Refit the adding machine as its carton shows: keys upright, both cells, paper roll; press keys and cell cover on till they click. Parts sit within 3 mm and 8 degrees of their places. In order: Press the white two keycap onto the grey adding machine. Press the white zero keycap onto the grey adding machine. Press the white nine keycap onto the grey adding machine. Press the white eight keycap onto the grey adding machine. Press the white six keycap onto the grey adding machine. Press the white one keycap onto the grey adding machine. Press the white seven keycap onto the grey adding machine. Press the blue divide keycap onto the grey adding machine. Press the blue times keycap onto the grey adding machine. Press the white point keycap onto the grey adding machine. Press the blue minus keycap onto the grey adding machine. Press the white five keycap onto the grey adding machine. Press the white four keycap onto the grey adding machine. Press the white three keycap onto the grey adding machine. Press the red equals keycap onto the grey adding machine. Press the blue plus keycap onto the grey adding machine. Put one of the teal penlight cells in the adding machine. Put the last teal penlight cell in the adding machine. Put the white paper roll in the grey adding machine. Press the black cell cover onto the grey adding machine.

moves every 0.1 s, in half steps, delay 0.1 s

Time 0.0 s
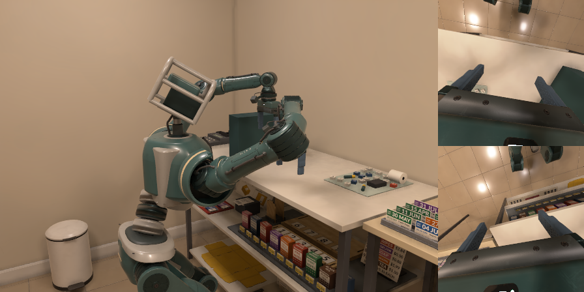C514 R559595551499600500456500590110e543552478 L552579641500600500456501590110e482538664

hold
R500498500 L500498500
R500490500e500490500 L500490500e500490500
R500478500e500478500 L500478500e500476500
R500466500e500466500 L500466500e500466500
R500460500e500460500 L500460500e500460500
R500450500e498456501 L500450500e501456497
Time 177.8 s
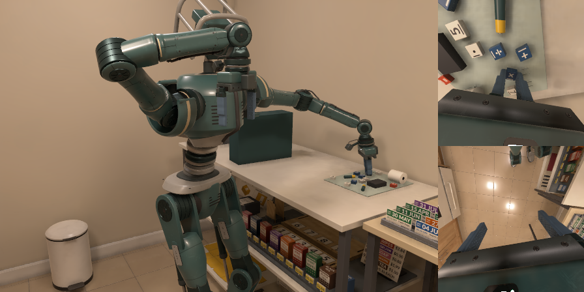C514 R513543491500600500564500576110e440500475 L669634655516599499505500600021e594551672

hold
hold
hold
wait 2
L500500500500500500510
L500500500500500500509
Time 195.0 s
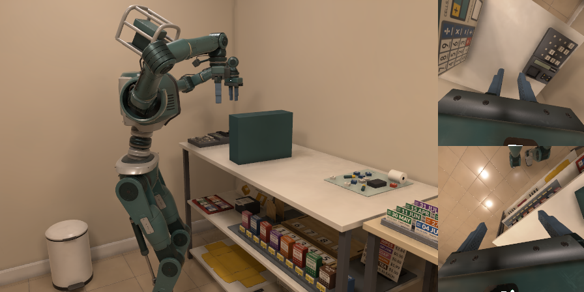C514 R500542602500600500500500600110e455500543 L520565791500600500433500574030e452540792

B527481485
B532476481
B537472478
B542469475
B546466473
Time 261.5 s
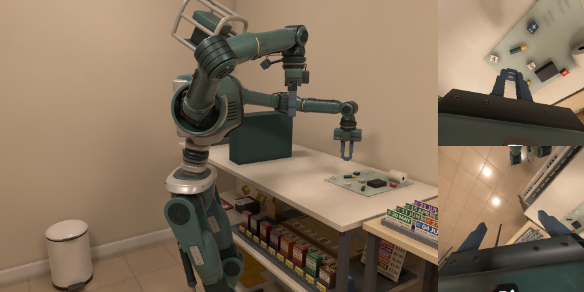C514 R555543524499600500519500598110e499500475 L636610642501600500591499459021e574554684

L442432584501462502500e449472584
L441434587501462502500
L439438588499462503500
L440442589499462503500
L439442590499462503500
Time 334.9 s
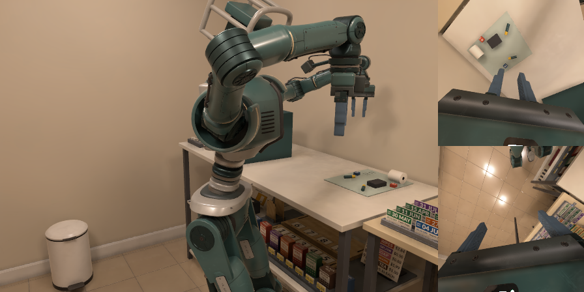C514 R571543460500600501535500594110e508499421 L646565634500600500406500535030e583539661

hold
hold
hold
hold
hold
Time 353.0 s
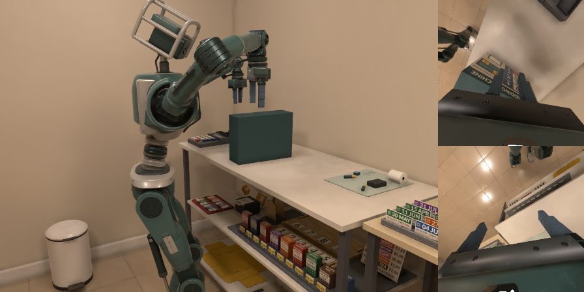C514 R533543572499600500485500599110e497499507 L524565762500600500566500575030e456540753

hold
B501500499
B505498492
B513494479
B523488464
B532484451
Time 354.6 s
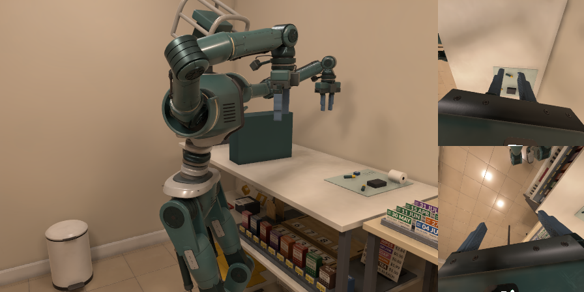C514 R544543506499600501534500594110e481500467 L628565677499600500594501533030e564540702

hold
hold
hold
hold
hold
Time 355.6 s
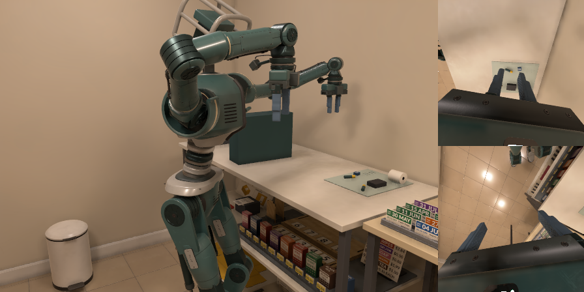C514 R544542506500600500535500594110e480499467 L631568674500600500594500535030e567541700

L560598464500486500500
L564608462500484500500
L564612462499484498500
L559614463499486498500
L554618466499486498500
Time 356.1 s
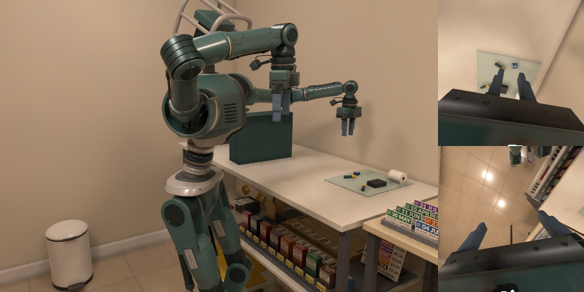C514 R544543506500600500535500594110e480499467 L647595664499600500588501548030e576549689

L546616471499486498500
L538608478501484497500
L525586487502484499500e517524456
L510564494500486500500
L503536498499490498500
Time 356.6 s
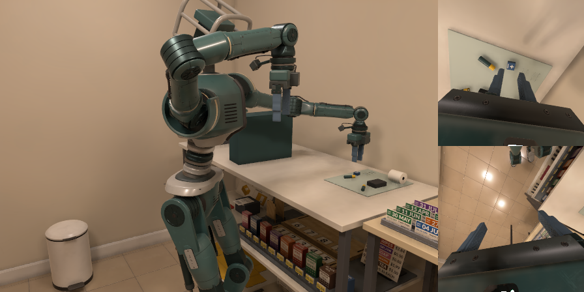C514 R544543506500600500535500594110e480499467 L656622659499600500580500559030e584559675

L502516499
hold
L500500500500498500500
hold
hold
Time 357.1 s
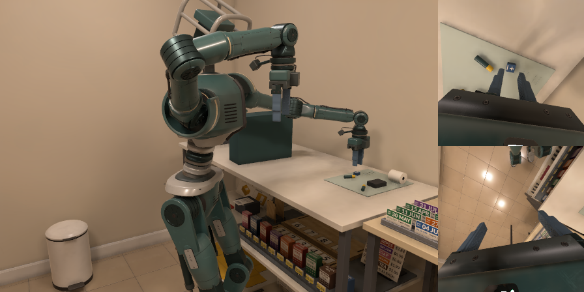C514 R544543506500600500535500594110e480499467 L657625659500600500578500563030e584560673

hold
hold
hold
L499500503
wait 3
L501518497500502500500
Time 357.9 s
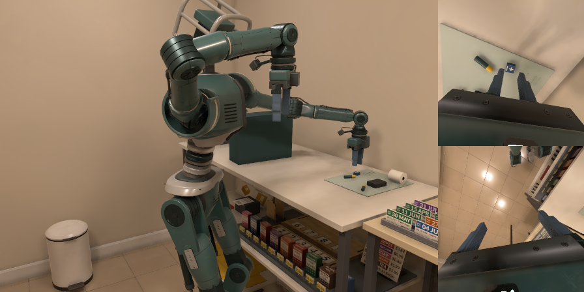C514 R544543506500600500535500594110e480499467 L657625659500600500578500563030e584560673

L501534497
L501540497
L500534500
L500526500
L500518500502502499500
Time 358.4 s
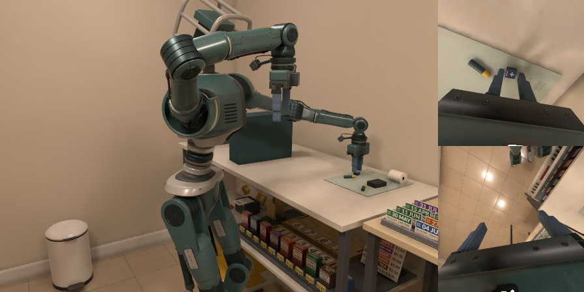C514 R544543506500600500535500594110e480499467 L657633659500600500578500562030e584563670

L502510499
L500504500500500500500
L500502500
hold
hold
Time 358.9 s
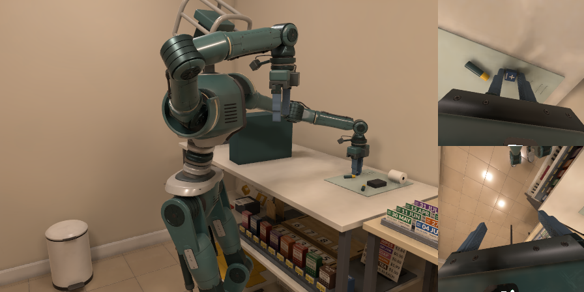C514 R544543506500600500535500594110e480499467 L657635659500600500579500562030e584564669

L500500500500500500482
hold
hold
hold
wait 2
L500486500
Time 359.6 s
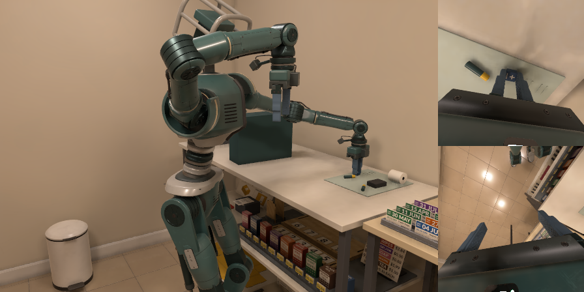C514 R544543506500600500535500594110e480499467 L657635658500600500579500562022e584564669

L498468501
L495440503
L488418507500502500500
L476398518500506500500
L462388526500512500500
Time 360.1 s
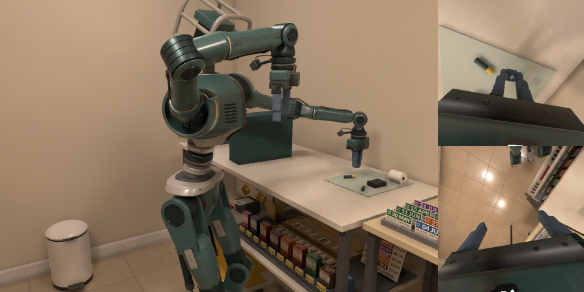C514 R544543506500600500535500594110e480499467 L656624659500600500579499561022e583560675

L450388534500516500500e460454572
L442394539499516503500e455454568
L435400543499514503500e455454564
L432402545501516502500e450458560
L427404549500516500500
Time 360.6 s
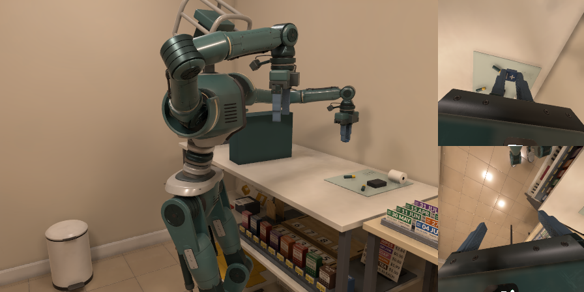C514 R544543506499600500535500593110e480500467 L642595668501600500586499551022e572549694

L425408550498516501500
L423412551499516503500
L427416549501516502500
L438432541501514502500
L455452530498514501500
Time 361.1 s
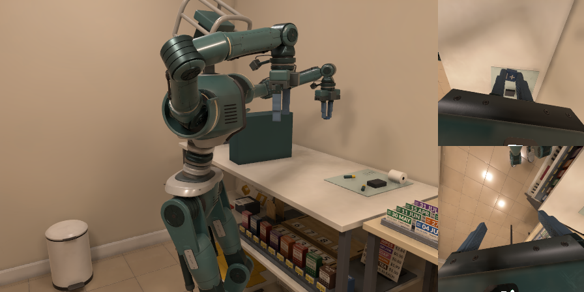C514 R544542506500600500535500594110e480500467 L623571681501600501593499538022e557540707

L477478517498510501500
hold
L500500500
hold
B499500501
B497502508
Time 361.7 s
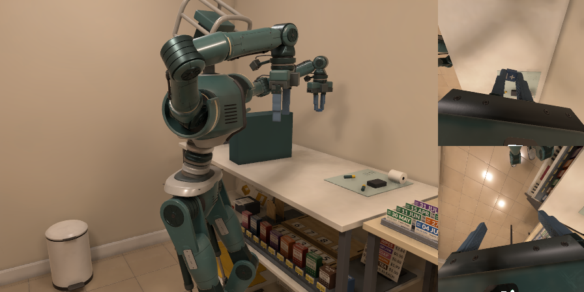C514 R544543506500600500535500594110e480500467 L617565685500600500595500532022e552539709

B492505520
B487508535
B481510548
B477512560
B474513568
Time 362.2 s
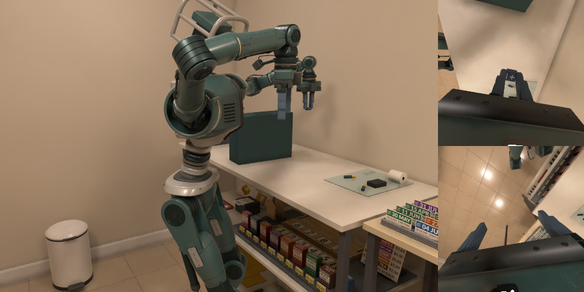C514 R548543516499600500526500596110e488500471 L604565702500600500591500540022e537539720

B472514573
L500500500 B471515574
B471514573
B473513569
L501498497501500502500 B476512562
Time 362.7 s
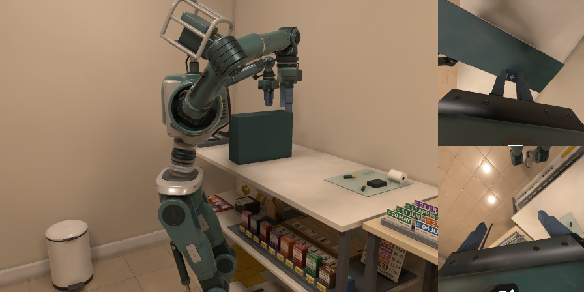C514 R554542550499600500498500600110e511500492 L553565744501600500576500565022e479539743

B481511551
B486508538
B491505525
hold
L502500499
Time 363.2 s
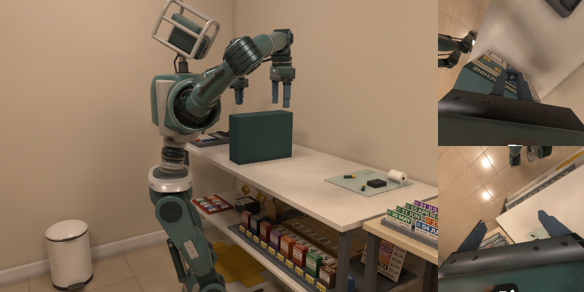C514 R552542568500600500483500598110e518500502 L523565759500600500565500576022e455539747

hold
hold
hold
hold
hold
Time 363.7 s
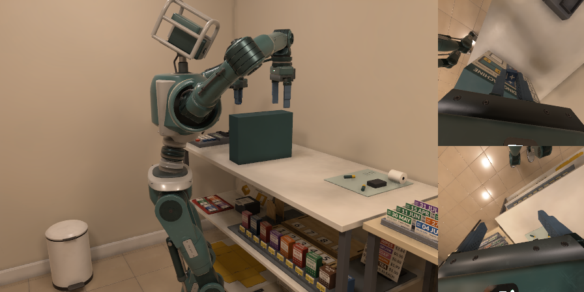C514 R553542567499600500483500599110e518500501 L524565759500600500566500576022e456539747

hold
L480514517500504500500
L459530536500510500500
L435546555500512500500
L421558566500512500500
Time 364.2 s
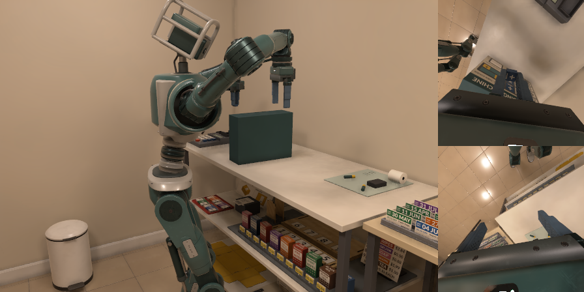C514 R553543567499600500483500599110e518500501 L518569764500600500569500572022e451538746

L415564572500510500500
L414564573500510500500
L415566572502512499500
L415568572502512499500
L417570571500510500500e474498488
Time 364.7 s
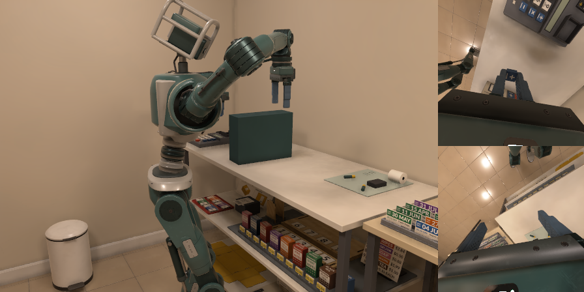C514 R553543567499600500483500599110e518500501 L496586783500600500576500565022e434532742

L419572570501510502500e488508496
L420574569501512502500
L421578566502512499500
L427584560502512499500
L435588555501512502500
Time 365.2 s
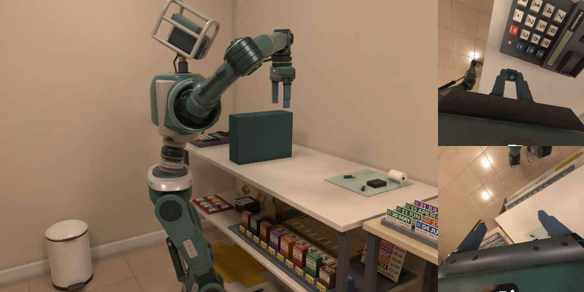C514 R553543567499600500483500599110e518500501 L472609803501600500583499556022e433534742

L458578538501512502500
L478564521502510499500
L493542507502508499500
L498522501
L502510499
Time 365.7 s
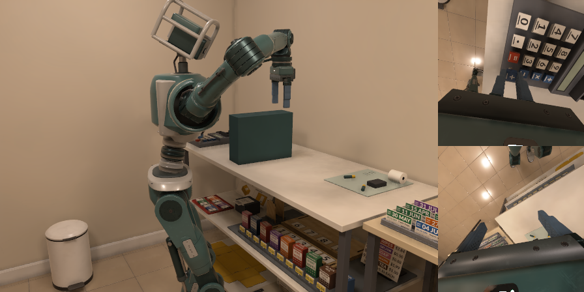C514 R553542567499600500483500599110e518500501 L465623808500600501587499549022e439538744

L502504499498502501500
hold
L500500500500500500500
hold
hold
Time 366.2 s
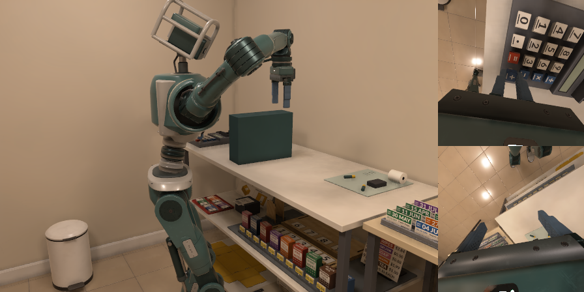C514 R553543567499600500483500599110e518500501 L465624808500600501587500549022e440538744

hold
hold
hold
L502500499
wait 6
L499510498
L499518498500502500500
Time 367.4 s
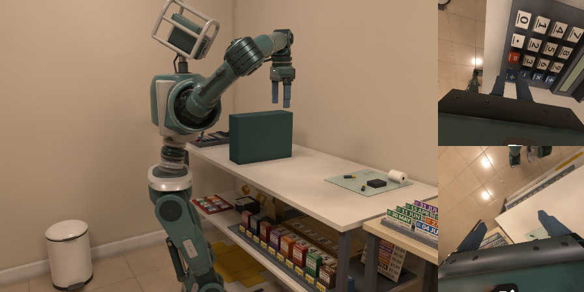C514 R553543567499600500483500599110e518500501 L466624808500600501587499549022e441538744

L500522500
L500520500
L497518499
L500518500
L500518500
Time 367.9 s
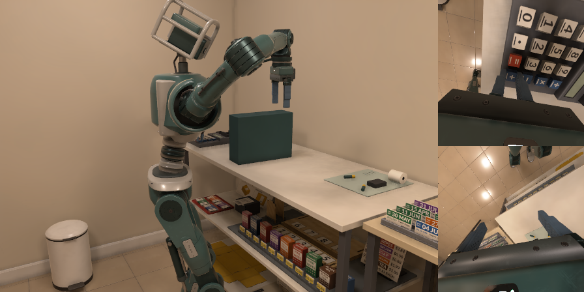C514 R553543567499600500483500599110e518500501 L465629808500600501588499548022e443540745

L500526500
L500528500
L500528500
hold
hold
L500514500
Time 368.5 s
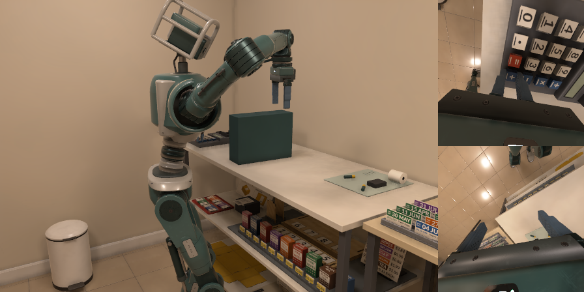C514 R553543566499600501483499599110e518500501 L465629808501600501587498549022e444540745

L500504500498502501510
L499500498498500501503
L502498499
hold
hold
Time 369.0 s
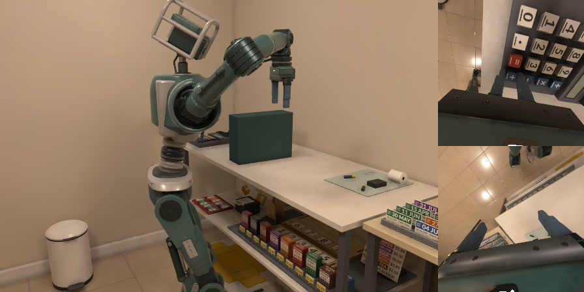C514 R553543567499600500483500599110e518500502 L465629808500600500587500548024e443540745

hold
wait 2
L500492500
L500482500
L503466498
L512450493
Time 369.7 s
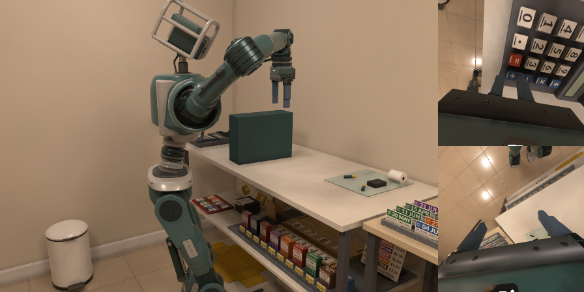C514 R553542567499600500483500599110e518500501 L465626808500600500587500548025e441538744

L527432479500494500500
L543418463500486500535
L559414451500482500500
L571418441500482500500
L580426436500484500500e487496494
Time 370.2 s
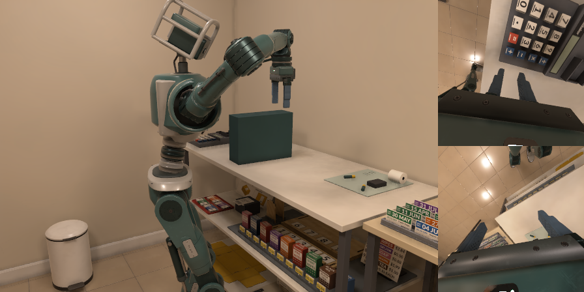C514 R553542567499600500483500599110e518500501 L474609801500600501583499556034e433533741

L583432433498484501500
L585436432497482499500
L587440429497482499500
L587442429500482500500
L589444427500482500500
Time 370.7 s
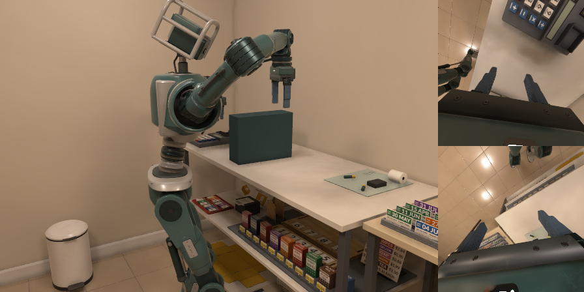C514 R553542567499600500483500599110e518500502 L496591783500600501573500568060e434533742

L589446427499482498500
L589448427497484499500
L589448427498484501500
L591450426500482500500
L591452426499482498500
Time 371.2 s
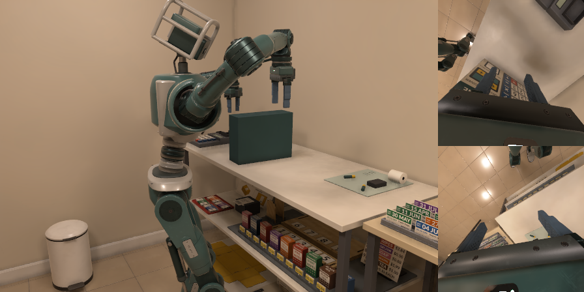C514 R553542567500600500483500599110e518500502 L522574762500600501561500580060e454539747

L587454429499482498500
L571462444500482500500e586504498
L550474459500484500500e561496495
L525488480500490500500
L507496493
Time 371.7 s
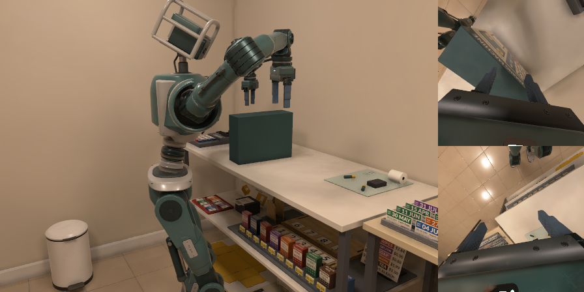C514 R553543567499600500483500599110e518500501 L541565747500600501548499588060e473541746

L500500500
hold
B500500499
B503499492
B507497480
B511495465
